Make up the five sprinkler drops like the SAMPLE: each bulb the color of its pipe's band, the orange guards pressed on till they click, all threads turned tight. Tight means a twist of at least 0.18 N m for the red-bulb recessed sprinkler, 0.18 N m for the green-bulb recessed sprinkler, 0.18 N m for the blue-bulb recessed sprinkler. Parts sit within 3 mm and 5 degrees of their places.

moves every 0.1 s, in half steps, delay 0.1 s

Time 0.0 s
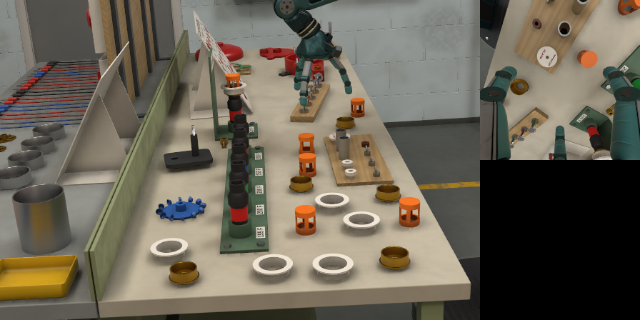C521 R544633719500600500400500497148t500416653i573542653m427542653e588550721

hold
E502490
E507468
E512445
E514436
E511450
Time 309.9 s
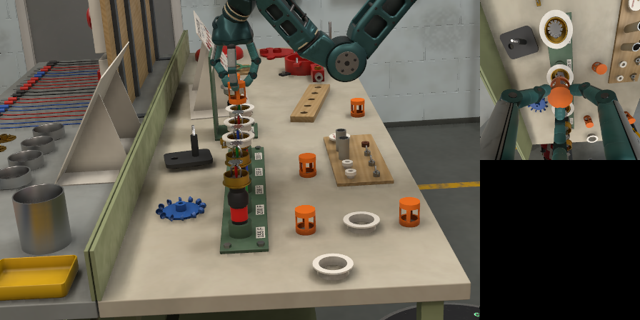C521 R493611666500600500581500442033t500475652i522513652m479512652e555599658

R500502500
hold
hold
hold
R500518498504500500500
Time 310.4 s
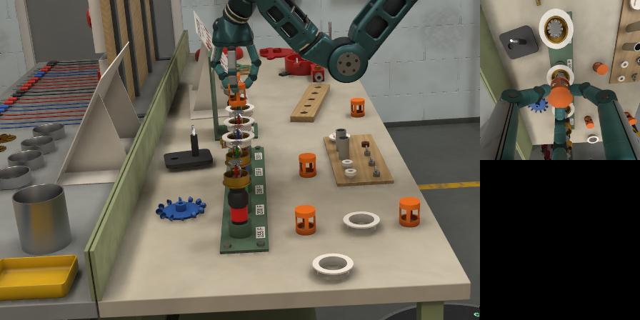C521 R493611667500600500581500442033t500475652i522513652m479512652e556599658

R500534496506500500500
R500538496506500500500
R500534500
R500534500i466479476m532483479
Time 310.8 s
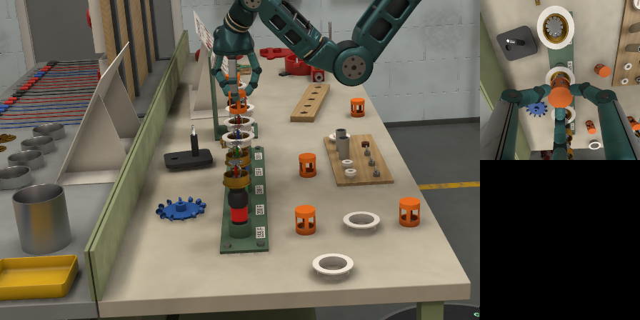C521 R493617666500600504581502442033t500475652i522513652m479512652e560602656

R500534500
R500532500
R500528500
R500518500
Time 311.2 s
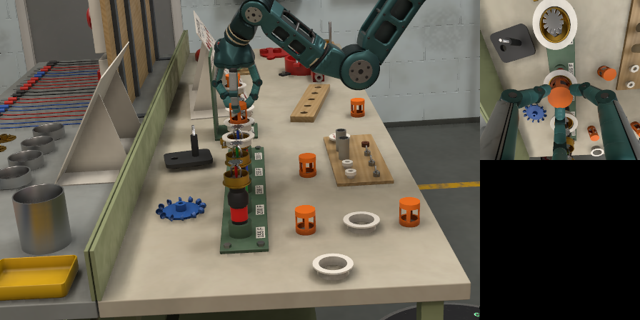C521 R493625666500600504581502442033t500475652i522513652m479512652e563604657

hold
hold
R500510500
R500516500
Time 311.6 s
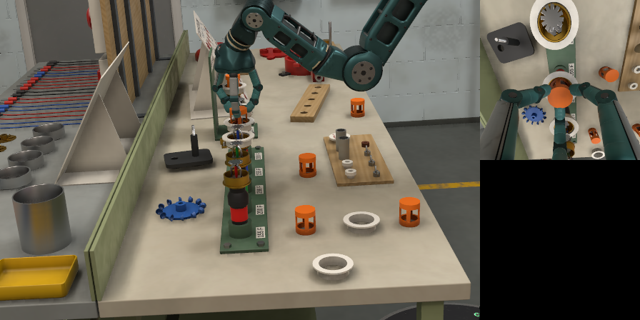C521 R493626666500600504581502442033t500475652i522513652m479512652e563604657

R500522500i467479477m532483480
R500528500i467479477m532483480
R500530500m532481478
R500530500
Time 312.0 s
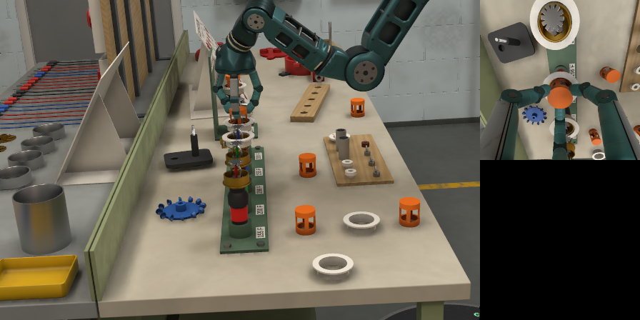C521 R493627666498600504581504442033t500475652i522513652m479512651e564604657

hold
R500528500
R500520500
R500512500
R500504500
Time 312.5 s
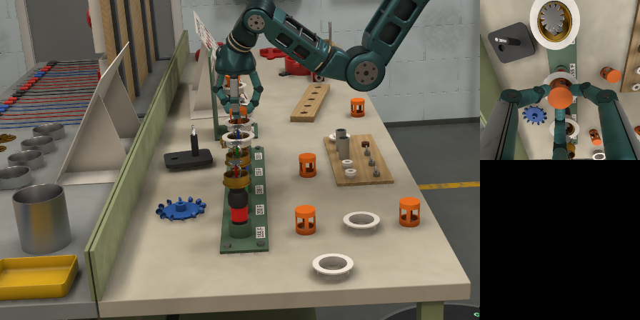C521 R493627666498600504581504442033t500475652i522513651m480512651e564604657

R500498500
R500494500
R500492500
hold
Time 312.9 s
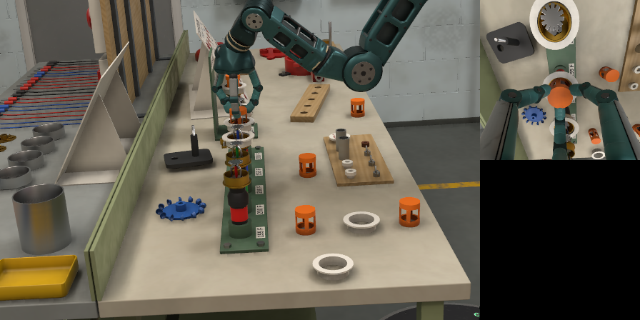C521 R493626666500600504581502442033t500475652i522513652m479512651e563604657

R502492500
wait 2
R500492500500500500500t500514494i481489491m518490491
Rt500499500i499500500m501500500
Ri501500500m499500500
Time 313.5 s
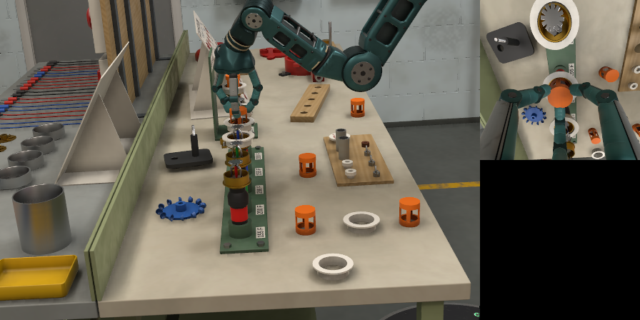C521 R493626666500600503581502442034t500474652i523513652m479512652e563604657

Rt500499500m499500500
R502498500t500499499i501500499m499500499
Rt500498499i501501499m499501499
Rt500491500i507504499m492505499
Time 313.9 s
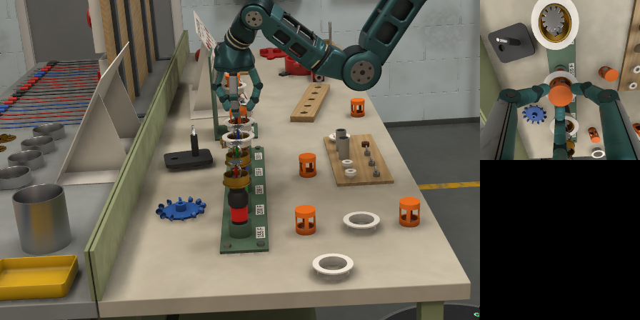C521 R493625666500600503581502442040t500472652i525514652m476514652e563604657

Rt500491501i507504500m491505500
Rt500494501m493504501
hold
R500498500
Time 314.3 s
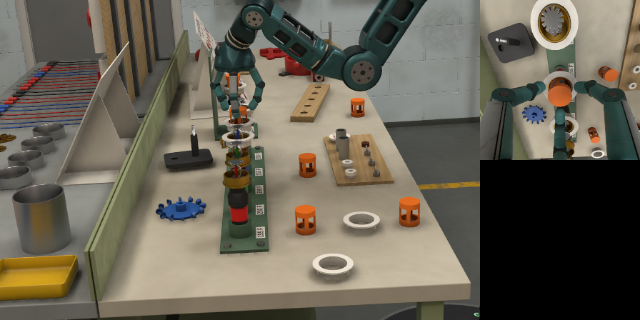C521 R493625666500600504581502442055t500464652i531518652m469518652e563604657

R500492500
R500484500
R500480500
R504472500
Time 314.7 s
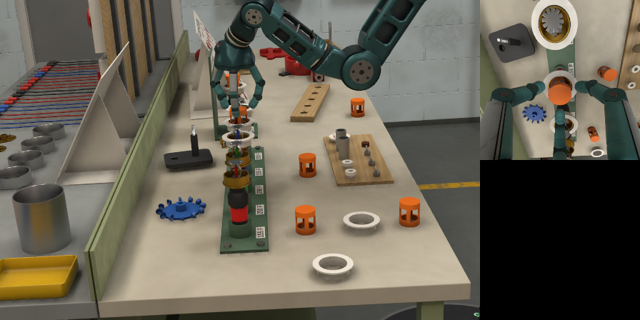C521 R493623666500600503581502442057t500463652i532518652m468518652e562603657

R510460498
R530460495498496500500
R564474493498492500500
R588498492498488498500
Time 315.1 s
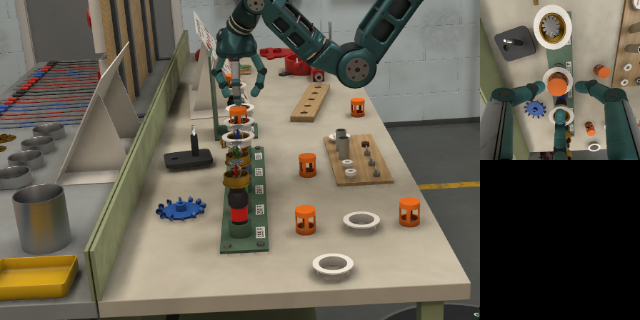C521 R496616666499600503582502442057t500463652i532518652m468518652e560602656

R595524490498488498500
R591546490498488498500
R585560490498490498500
R576570491498490498500
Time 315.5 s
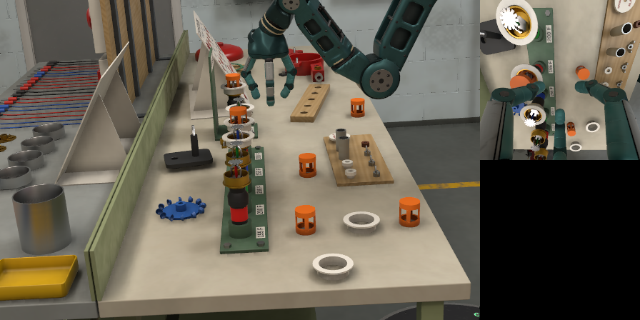C521 R517621664499600502587501450057t500463652i532518652m468518652e581613657

R568576493498492500500
R554576494498494500500
R538570496498496500500
R524558497
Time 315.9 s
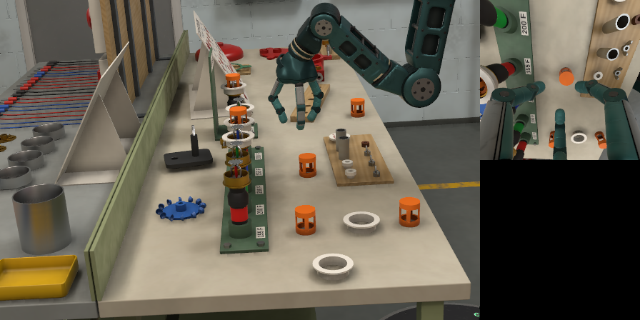C521 R529635662500600501589501455057t500463652i532518652m468518652e598616658

R512540499
R504524500500498500500
R500514500
R500508500
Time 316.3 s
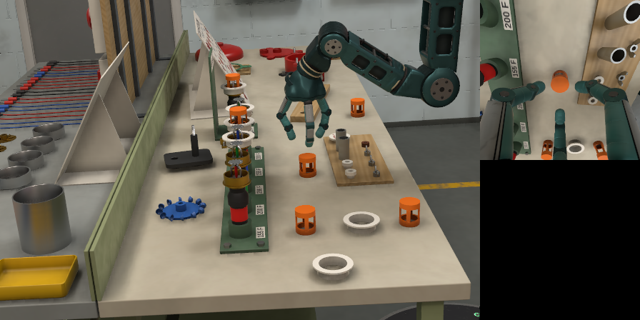C521 R533645662500600500590500456057t500463652i532518652m468518652e607617659

hold
hold
hold
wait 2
R500522500t500504500i497498500m504498500
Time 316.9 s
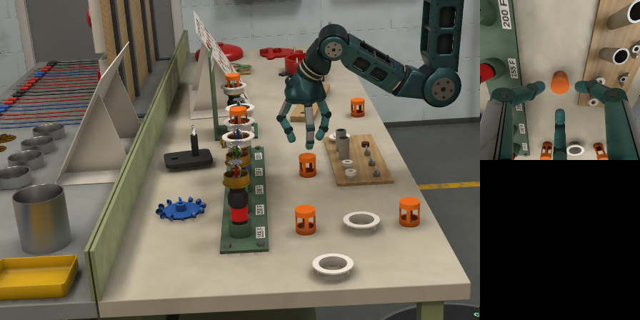C521 R533646662500600500590500456057t500463652i532518652m468518652e608617659

R500544500t500507499i492495498m509495498
R500552500t500501500i499499500m501499500
R498544500t500504499i496498499m504497499
R500528500t500499500i501501501m498501501
